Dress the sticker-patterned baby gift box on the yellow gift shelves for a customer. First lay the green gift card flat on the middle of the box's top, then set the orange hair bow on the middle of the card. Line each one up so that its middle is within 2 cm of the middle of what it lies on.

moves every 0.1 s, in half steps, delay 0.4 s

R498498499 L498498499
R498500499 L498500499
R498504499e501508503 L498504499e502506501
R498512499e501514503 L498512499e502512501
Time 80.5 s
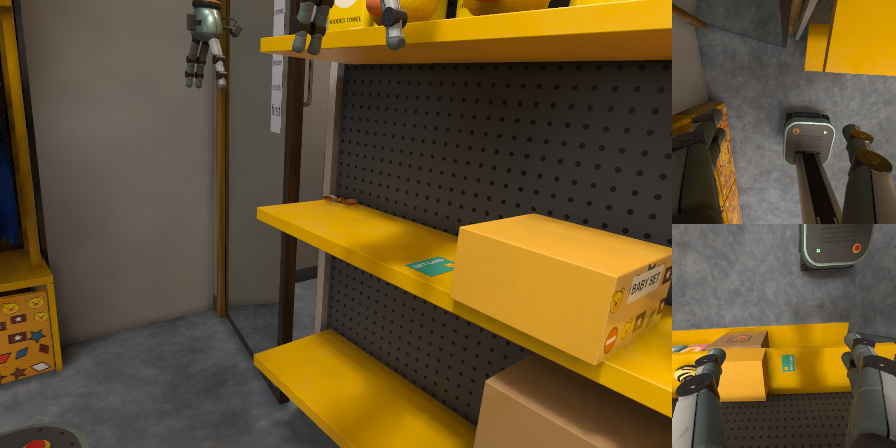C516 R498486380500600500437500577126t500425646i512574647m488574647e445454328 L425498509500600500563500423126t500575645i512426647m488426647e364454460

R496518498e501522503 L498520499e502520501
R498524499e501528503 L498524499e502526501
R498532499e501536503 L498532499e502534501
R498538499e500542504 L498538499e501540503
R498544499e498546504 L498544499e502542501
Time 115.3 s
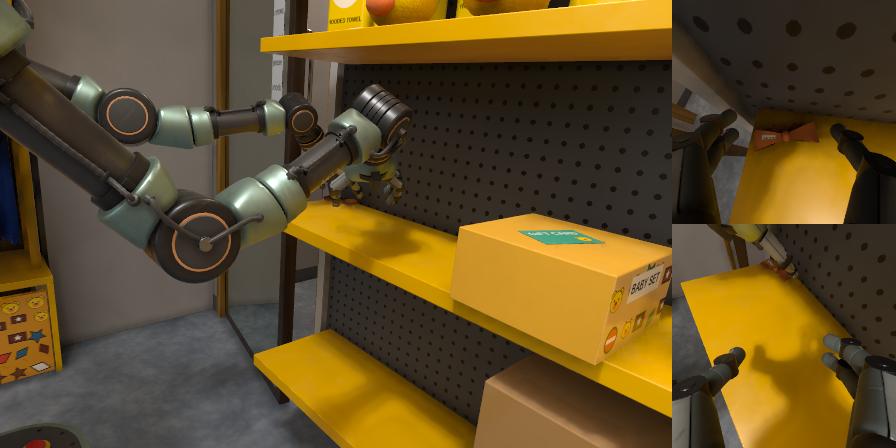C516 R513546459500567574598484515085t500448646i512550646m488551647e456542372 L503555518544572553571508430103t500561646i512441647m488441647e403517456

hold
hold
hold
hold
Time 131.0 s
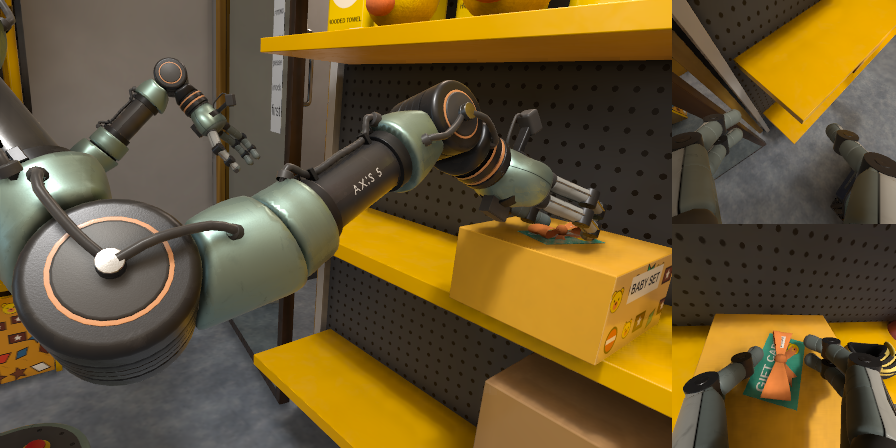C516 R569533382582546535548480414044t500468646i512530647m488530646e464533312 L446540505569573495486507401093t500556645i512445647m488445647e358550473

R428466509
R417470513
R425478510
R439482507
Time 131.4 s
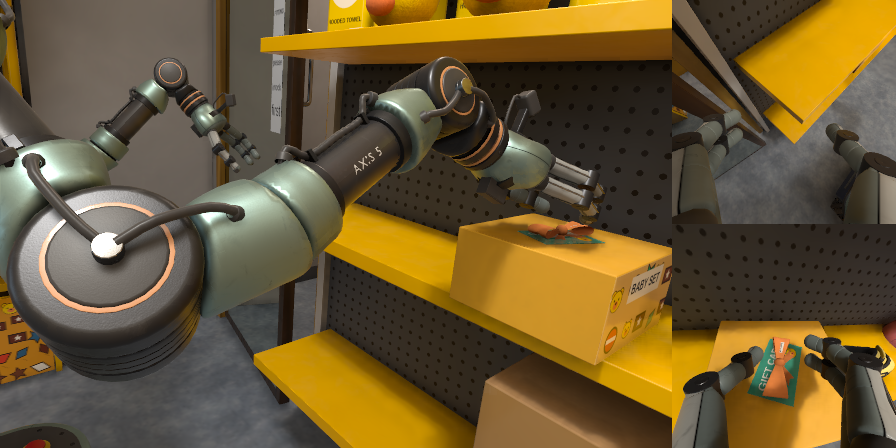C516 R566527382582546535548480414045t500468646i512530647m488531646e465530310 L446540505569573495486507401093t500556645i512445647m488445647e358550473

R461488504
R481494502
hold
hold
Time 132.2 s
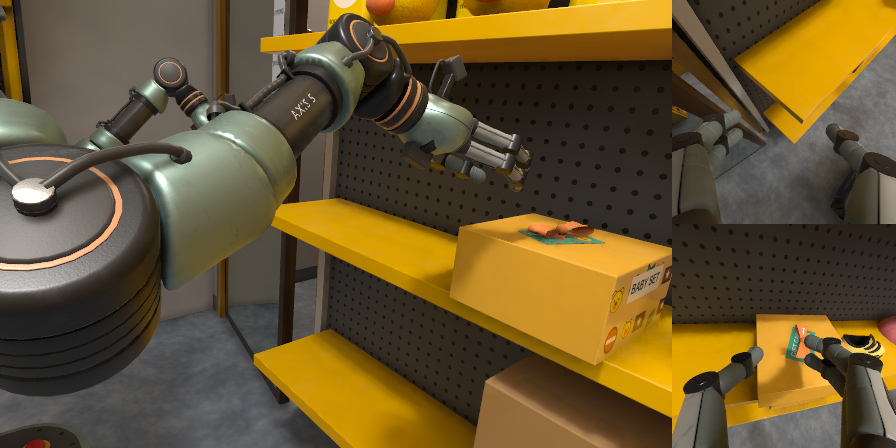C516 R546521384582546535548480414045t500468646i512530647m488531646e463524299 L446540505569573495486507401093t500556645i512445647m488445647e358550473

hold
hold
hold
hold
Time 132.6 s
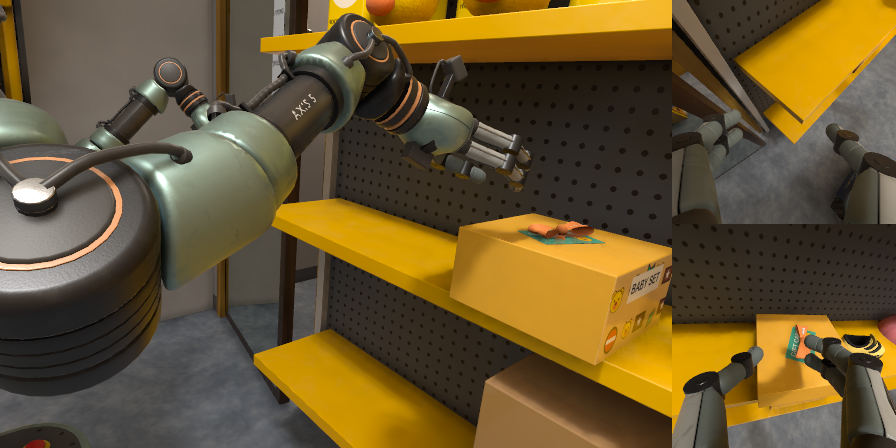C516 R546520384582546535548480414045t500468646i512530647m488531646e463524299 L446540505569573495486507401093t500556645i512445647m488445647e358550473

hold
hold
hold
hold
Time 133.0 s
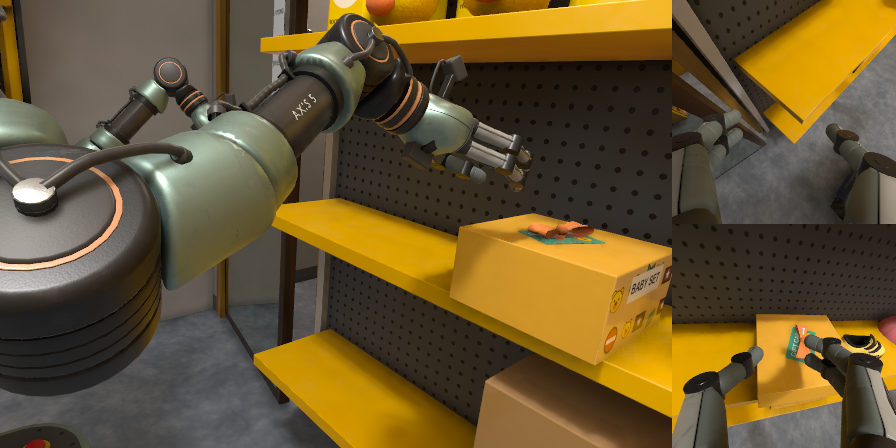C516 R546520384582546535548480414045t500468646i512530647m488531646e463524299 L446540505569573495486507401093t500556645i512445647m488445647e358550473

done
